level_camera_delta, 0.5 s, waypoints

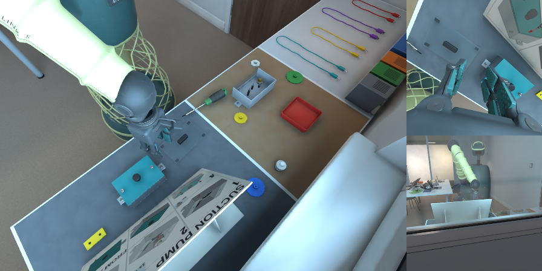R -135 540 254, 1 100 1, -42 1 -91, 45. Camera 645, -1 89 46, 100 1 0

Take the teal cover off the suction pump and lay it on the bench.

R437504412499543500500
